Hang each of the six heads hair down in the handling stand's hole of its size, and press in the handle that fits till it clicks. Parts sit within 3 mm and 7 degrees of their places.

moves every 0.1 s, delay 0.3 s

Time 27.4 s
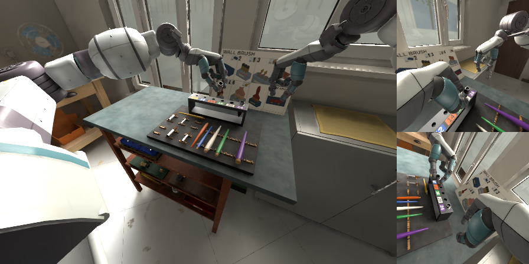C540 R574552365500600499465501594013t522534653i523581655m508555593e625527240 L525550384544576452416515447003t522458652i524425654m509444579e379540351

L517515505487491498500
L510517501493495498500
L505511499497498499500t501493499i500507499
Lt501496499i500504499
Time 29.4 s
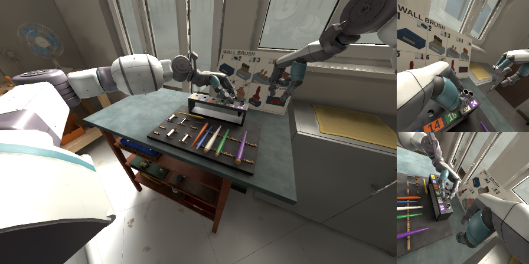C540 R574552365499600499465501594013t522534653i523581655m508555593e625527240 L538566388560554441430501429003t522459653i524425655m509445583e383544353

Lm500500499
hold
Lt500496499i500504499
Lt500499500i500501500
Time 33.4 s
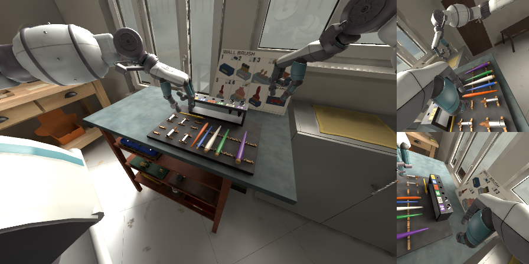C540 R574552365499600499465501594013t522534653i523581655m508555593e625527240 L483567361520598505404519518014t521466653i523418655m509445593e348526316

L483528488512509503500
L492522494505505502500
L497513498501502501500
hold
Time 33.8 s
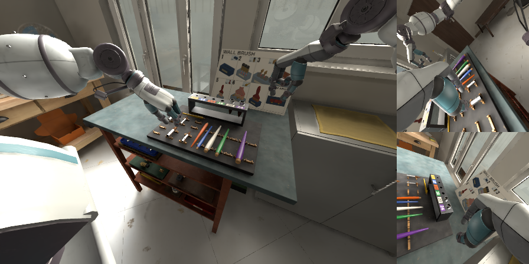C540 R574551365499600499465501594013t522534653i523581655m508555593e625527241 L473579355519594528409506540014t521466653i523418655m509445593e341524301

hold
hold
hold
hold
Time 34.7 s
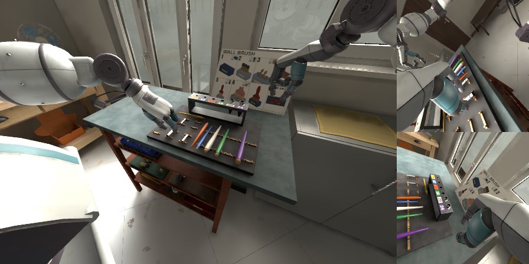C540 R574551365500600499465501594013t522534653i523581655m508555593e625527240 L472584354518594528409505542014t521466653i523418655m509445593e341524301

hold
hold
Lt500499500i500502500
Lt500496500i500506500
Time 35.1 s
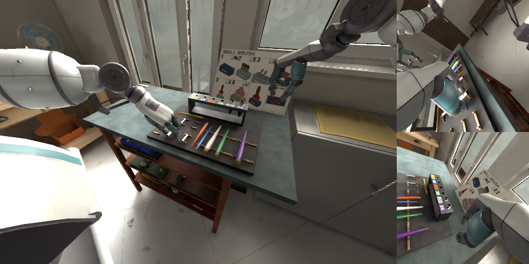C540 R574551365500600499465501594013t522534653i523581655m508555593e625527240 L472588354518594528410505542014t521466653i523418655m509445593e341524302

hold
Lt500496500i501506500
Lt500496500i501506500
Li501506500
Lt500496500i501506500
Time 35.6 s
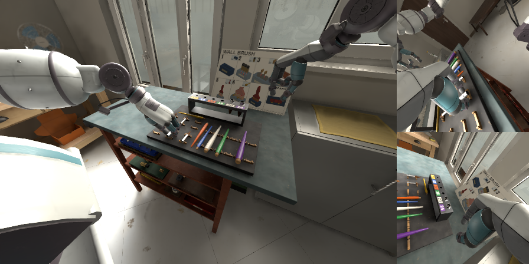C540 R574551365500600499465501594013t522534653i523581655m508555593e625527240 L472588354518594528410505542008t522462653i523423655m509445593e341524302

Lt500499500i500503499
Lt501495498i501506497m500501498
Lt501492498i501508497m500501496
hold
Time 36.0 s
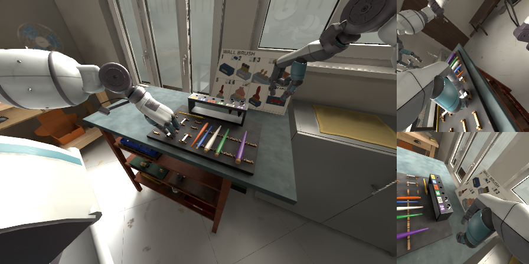C540 R574551365499600499465501594013t522534653i523581655m508555593e625527240 L472588354518594528410505542003t521460653i524427656m509445593e341524302

Lt500493498m500500496
Lt500497499i501504499m500500496
Lm500500496
Lm500500496
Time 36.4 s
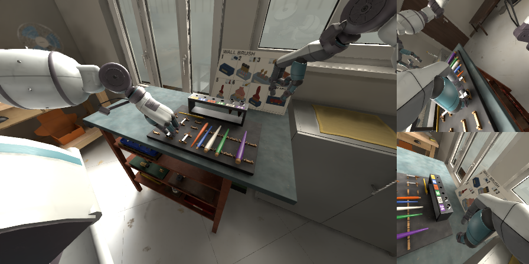C540 R574551365500600499465501594013t522534653i523581655m508555593e625527240 L472588354518594528410505542002t522459653i524428655m509446589e341524302

Lm500499497
L500495500
L501485501499499500500
L504474504495497499500
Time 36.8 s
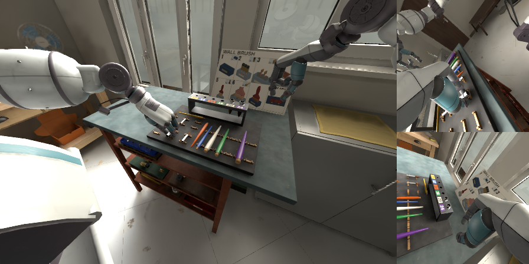C540 R574551365499600499465501594013t522534653i523581655m508555593e625527240 L472588354518594528410505542002t521460653i524428655m509446584e341524302

L511465510487493498500
L517464516481489497500t501495499m500500501e513507528
L521468521477486497500i500505499m499500500e516508533
L523472522475485497500t501494498i500506498m500500499e517507533
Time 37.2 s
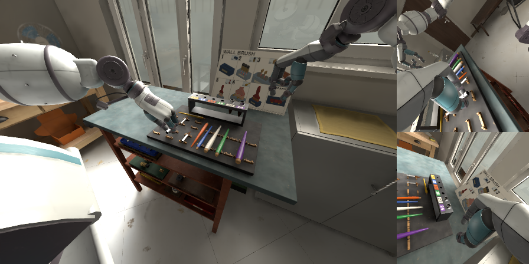C540 R574551365500600499465501594013t522534653i523581655m508555593e625527241 L473580355518596523408508539003t521460653i525428655m509445583e343524305

L524475523475485497500t501493499i501507498m500500497e521507534
L526478524475485497500t501492498i501508497
L527480525475485496500t501491498i501509497m500499497
L527482525475485496500
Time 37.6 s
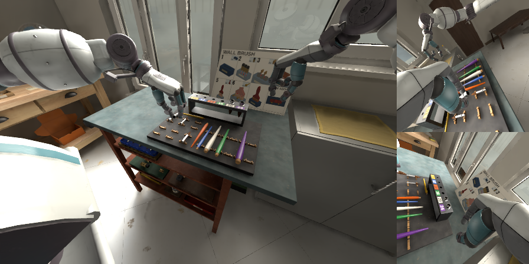C540 R574552366500600499465501594013t522534653i523581655m508555593e625527240 L482567362520598494403521515002t521459653i524429655m509445583e350527319

L527484525476485496500
L528486525476485497500m500500499
L529488525476485497500
L530490525476485496500
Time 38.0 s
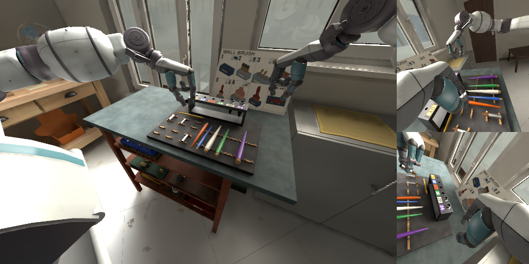C540 R574551365500600499465501594013t522534653i523581655m508555593e625527240 L494558371529588463404525484002t521459653i524429655m509444579e359530331

L530493525476484496500
L530495525476484497500
L531497523476485497500
L532503521477485497500
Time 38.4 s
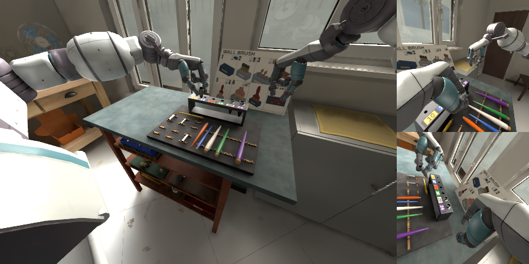C540 R574552365500600499465501594013t522534653i523581655m508555593e625527240 L507552381543569442412518456002t521459653i524429655m509444579e368535341

L531509519478486497500
L526514514483489497500
L517518508490492498500
L509515502496496499500
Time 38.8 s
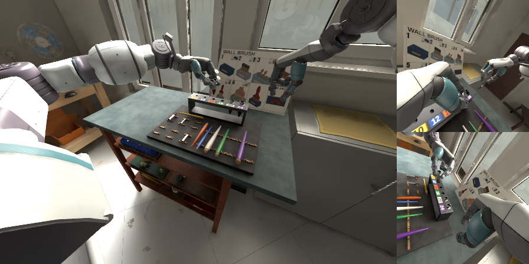C540 R574551365500600499465501594013t522534653i523581655m508555593e625527240 L521550390558545432424501435002t521459653i524429655m509444579e375539347

L503509499t502492498i501507498
Lt502495499i501504499
L500500500t501496499i500503499m500501502
Lt501496499m500501503
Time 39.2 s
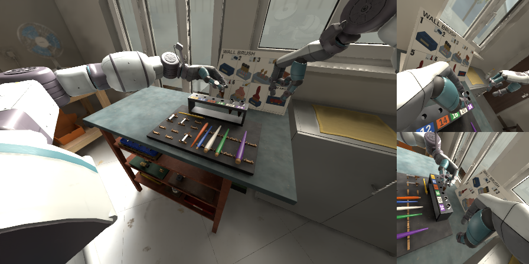C540 R574551365500600499465501594013t522534653i523581655m508555593e625527240 L528556393565534432430493429002t521459653i524429655m509444579e378541349

Lm500501504
hold
hold
L500507500502500499500
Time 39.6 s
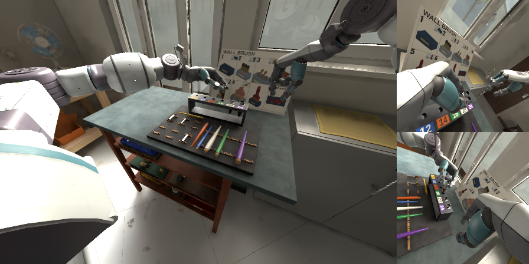C540 R574551365500600499465501594013t522534653i523581655m508555593e625527240 L528556393565534432430493429003t522459653i524428655m509445581e378541349

L501514500504500499500
L501518499
L500518500
L500515500
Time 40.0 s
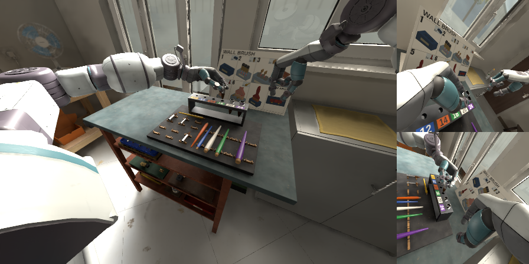C540 R574551365499600499465501594013t522534653i523581655m508555593e625527241 L528558393566535433430495429002t522459653i524428655m509445583e377541349

L500511500
L500509500
L500508500
L500506500
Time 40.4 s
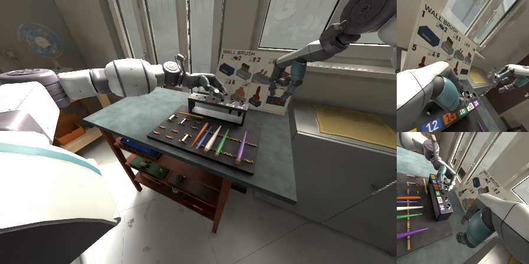C540 R574552365499600499465501594013t522534653i523581655m508555593e625527240 L528565393566536434430497429002t522459653i524428655m509445583e378542349

hold
hold
hold
Lt500498500i500502500
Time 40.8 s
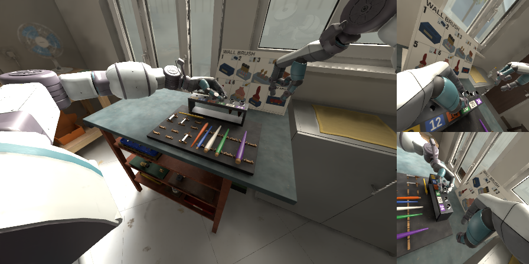C540 R574551365500600499465501594013t522534653i523581655m508555593e625527240 L528568393566536434430497429002t522459653i524428655m509445583e378543349

Lt499500500i500501500
Lt500501500i500499500
hold
Lt501501500i500499500
Lt501501500i500498500
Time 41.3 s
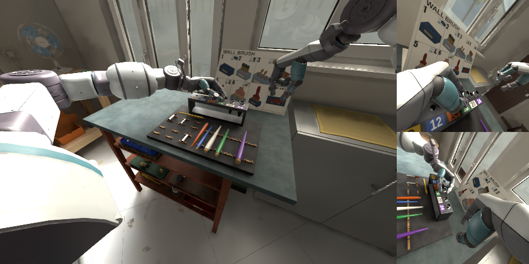C540 R574551365500600499465501594013t522534653i523581655m508555593e625527240 L528568393566536434430497429004t521460653i524427655m509445583e378543349

Lt500505500i499495500
Lt500506500i499492500m500500503
Lt499504500
hold
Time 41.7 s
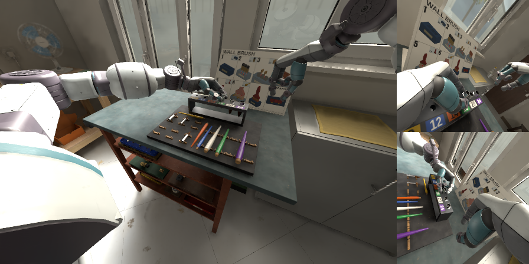C540 R574551365500600499465501594013t522534653i523581655m508555593e625527240 L528568393566536434430497429007t522462653i524425655m509445583e378543349

Lm500500503
hold
Lm500500503
L500499500m500500503
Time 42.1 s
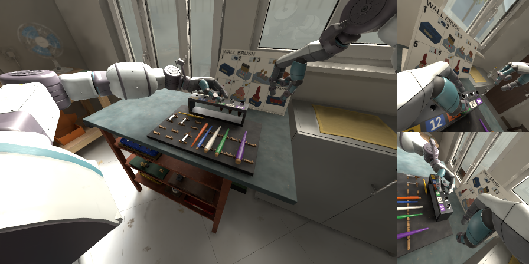C540 R574551365500600499465501594013t522534653i523581655m508555593e625527240 L528568393566536434430497429014t521466653i523418655m509445586e378543349

hold
Lm500500503
hold
Lm500500502
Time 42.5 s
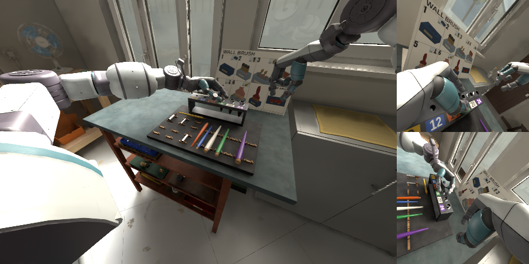C540 R574551365500600499465501594013t522534653i523581655m508555593e625527240 L528568393566536434430497429014t521466653i523418655m509446590e378543349

hold
L498495501501500500500t500498500i500501500
L494486504502500500500
L487479505507503501500t500499500
L479478503515507502500
L474482500521510503500
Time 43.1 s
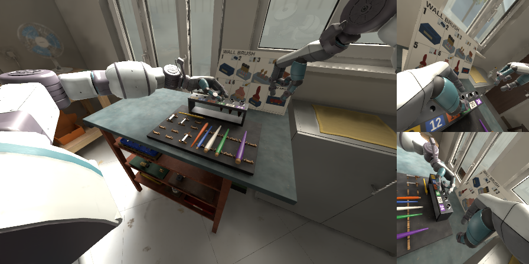C540 R574552365499600499465501594013t522534653i523581655m508555593e625527240 L527565394566537434430498429013t521465653i523419655m509446592e377542349

L473488498524511504500
L472494496525511504500
L472497494525512503500
L472499492524512504500
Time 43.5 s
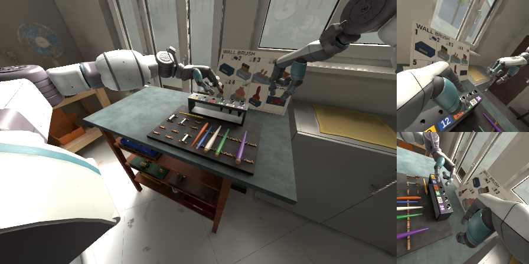C540 R574551365499600499465501594013t522534653i523581655m508555593e625527240 L517559394556557440421513439012t521465653i523419655m509446592e373538346

L472501492524512504500e485493487
L472503492524512504500e484494485
L473505491524512504500e483494483
L473506490524512504500
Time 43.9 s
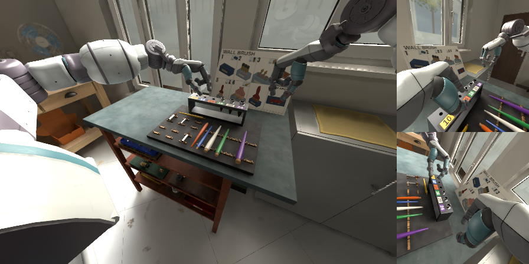C540 R574551365499600499465501594013t522534653i523581655m508555593e625527240 L504559392544579457412527461012t521465653i523419655m509446592e367534340

L473508490524512504500
L474509490524511504500
L474511490525511504500
L474512489525512504500
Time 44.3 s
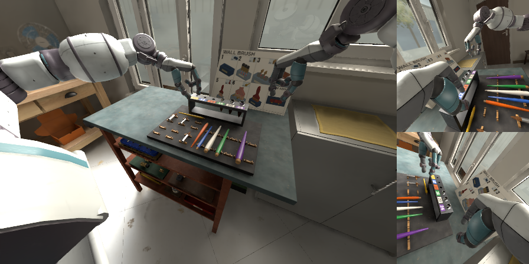C540 R574552365499600499465501594013t522534653i523581655m508555593e625527240 L492563389534592482406532488012t521465653i523419655m509446592e360531332

L474513489524512504500
L475515490524512504500
L476518490524512504500
L478520490523511504500
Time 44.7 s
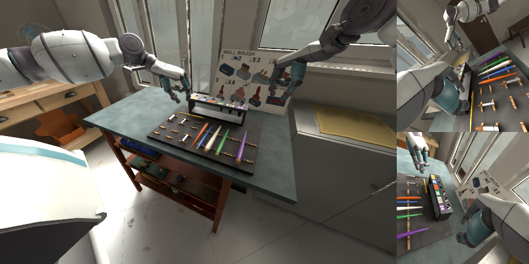C540 R574552365499600499465501594013t522534653i523581655m508555593e625527240 L481568386528595512405526515012t521465653i523419655m509446592e351527320

L480522491521510504500
L485522493517508503500
L490521496511505502500
L495515499505502502500
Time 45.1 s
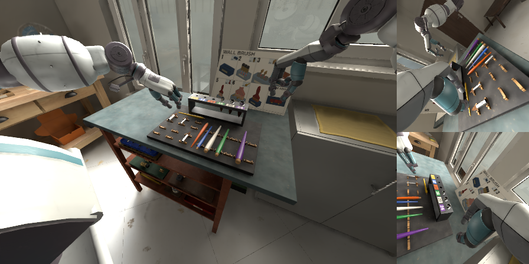C540 R574552366499600499465501594013t522534653i523581655m508555593e625527241 L471576383527588539408512538012t521465653i523419655m509446592e344525308

L499507500501501501500
L500502500
hold
hold
